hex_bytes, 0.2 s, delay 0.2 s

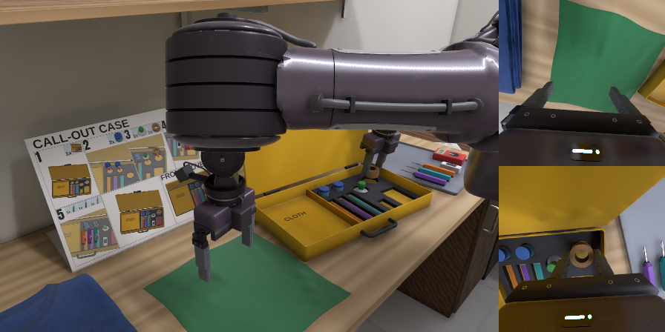R 371 530 1073, -8 99 14, 84 -1 54, 45. L -39 460 575, 0 100 0, 59 0 80, 110. Base. Camera 1365, 0 44 90, 100 0 0

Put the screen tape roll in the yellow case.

7FA8057FE8008008009F87FC8027FD800800800000800800800
